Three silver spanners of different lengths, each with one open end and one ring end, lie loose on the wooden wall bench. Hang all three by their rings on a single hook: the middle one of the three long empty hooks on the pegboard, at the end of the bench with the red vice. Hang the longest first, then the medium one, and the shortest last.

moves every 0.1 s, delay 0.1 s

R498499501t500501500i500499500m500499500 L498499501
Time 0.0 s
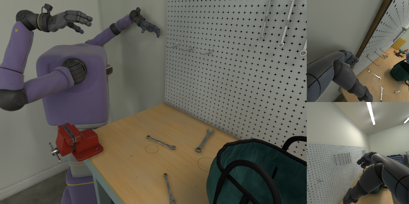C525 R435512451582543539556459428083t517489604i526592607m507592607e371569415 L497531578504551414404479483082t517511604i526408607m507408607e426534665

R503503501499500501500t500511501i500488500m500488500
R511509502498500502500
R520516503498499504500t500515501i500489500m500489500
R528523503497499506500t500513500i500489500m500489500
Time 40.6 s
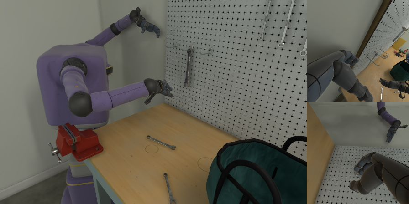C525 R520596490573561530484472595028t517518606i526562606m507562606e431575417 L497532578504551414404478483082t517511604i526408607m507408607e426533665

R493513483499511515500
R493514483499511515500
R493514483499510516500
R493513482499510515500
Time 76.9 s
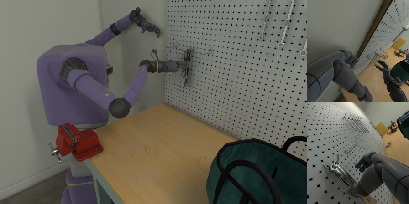C525 R538563517576507565565496424050t516507606i526573607m507573607e461597448 L497532579504551414404478483082t517511604i526408607m507408607e426533665

R471498475e480494470
R465498471e475491466
R464498470e471488465
R468498474
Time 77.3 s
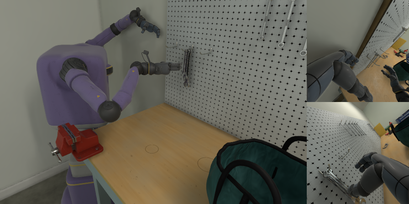C525 R526563506576507565565497424051t516507606i526573607m507573607e452594436 L497532578504551414404478483082t517511604i526408607m507408607e426534665

R474497479
R483498487
hold
hold
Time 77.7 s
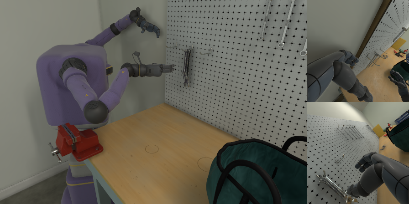C525 R516563498576507565565497424051t516507606i526573607m507573607e441589425 L496532578504551414404478483082t517511604i526408607m507408607e426534665

hold
hold
hold
hold
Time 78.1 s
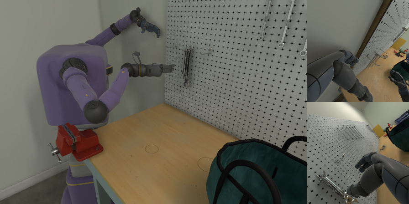C525 R517563499576507565565497424051t516507606i526573607m507573607e441589425 L497532578504551414404478483082t517511604i526408607m507408607e426534665

hold
hold
hold
hold
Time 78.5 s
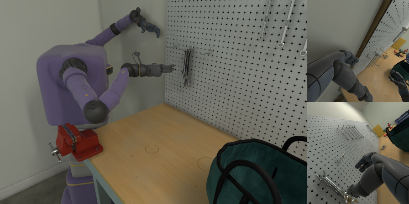C525 R517563499576507565565497424051t516507606i526573607m507573607e441589425 L497532578504551414404478483082t517511604i526408607m507408607e426534665

hold
hold
hold
hold
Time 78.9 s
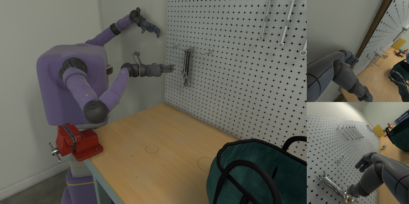C525 R517563499576507565565497424051t516507606i526573607m507573607e441589425 L497532578504551414404478483082t517511604i526408607m507408607e426534665

done
